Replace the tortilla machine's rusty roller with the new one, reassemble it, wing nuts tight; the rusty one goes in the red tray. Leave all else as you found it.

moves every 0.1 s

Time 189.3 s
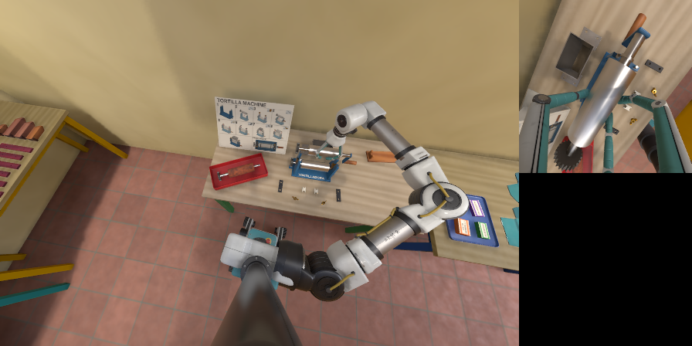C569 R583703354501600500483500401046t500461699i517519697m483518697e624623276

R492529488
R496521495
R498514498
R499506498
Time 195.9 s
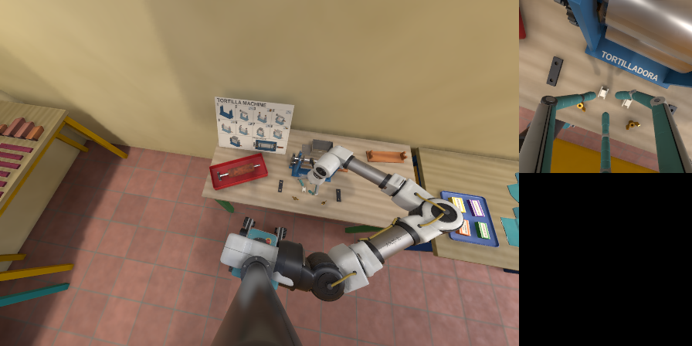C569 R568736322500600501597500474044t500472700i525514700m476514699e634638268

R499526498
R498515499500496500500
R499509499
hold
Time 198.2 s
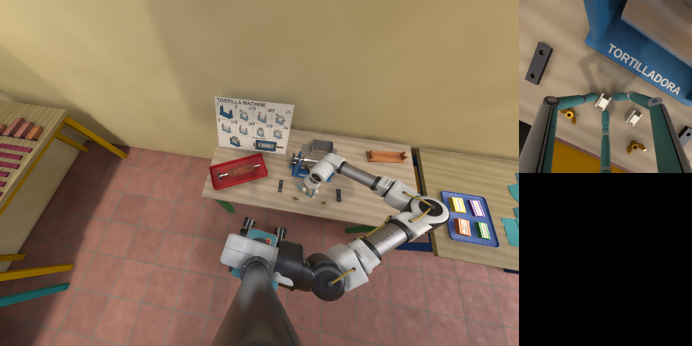C569 R568750322500600500599500483036t500475699i521512699m479512699e633645271

Rt500499500
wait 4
R499500500
hold
hold
hold
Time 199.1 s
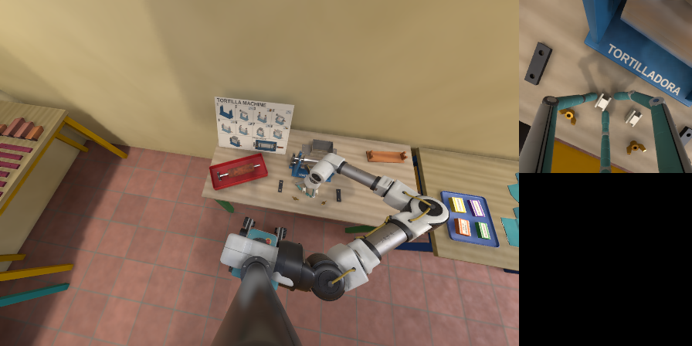C569 R568751322500600500599500483038t500474699i522513699m478512700e633645271

hold
Rt500505500i496498500m505497500
hold
Rt500505500m504498500
Rt500501500m502499499
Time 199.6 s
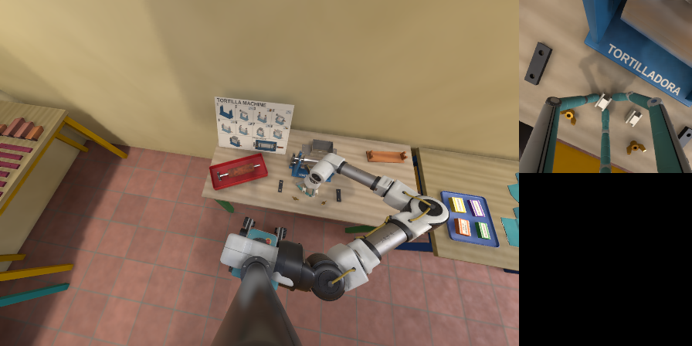C569 R568751322500600500599500483029t500479699i519511699m483510700e633645271

Rt500501500i499499500m502499499
Rt500501500i498499500
hold
Ri499499500
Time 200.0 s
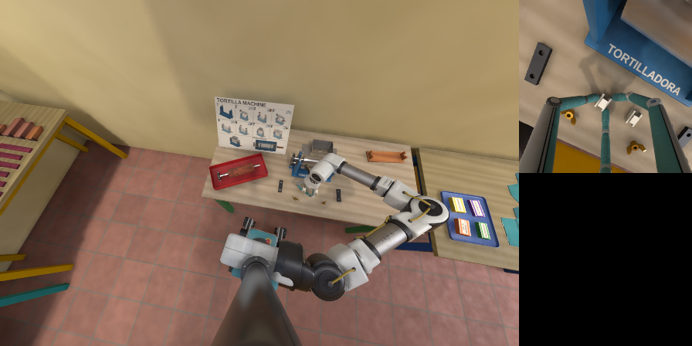C569 R568751322500600500599500483027t500479700i518511699m484510699e633645271

Rt500502499
hold
Rm501499500
Rt500501500
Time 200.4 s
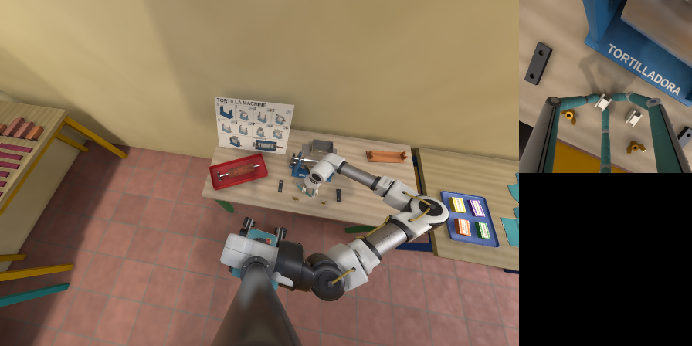C569 R568751322500600500599500483027t500480699i518511699m484510699e633645271

hold
R499493499
R499484499
R499470500500499500500e502486492
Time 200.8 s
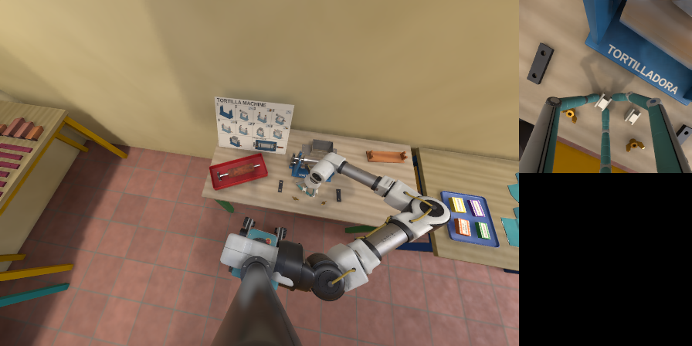C569 R568748322500600500599501483027t500479699i518511699m484510699e633645270

R498456501
R498447502i499498500
R497442504500498499500
R497441507
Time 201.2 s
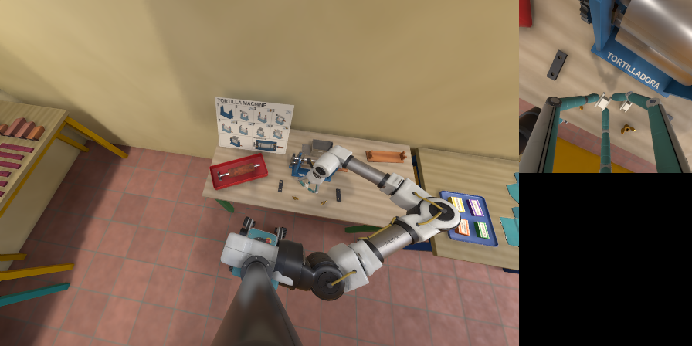C569 R568734324500600501599500485027t500479699i518511700m484510699e634639269

R496441510500498500500e497477496
R494441514500498500500e494475500
R493443518500498500500
R492446524i499499499
